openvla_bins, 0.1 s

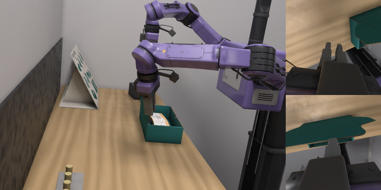R 23 -147 1406, -11 96 25, -10 -26 96, 0. L 25 52 1133, 7 86 50, 36 -49 79, 14. Base. Camera 507, 11 -96 -25

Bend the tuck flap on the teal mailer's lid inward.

128 128 128 128 128 128 10 128 128 128 128 128 128 30 128 128 128
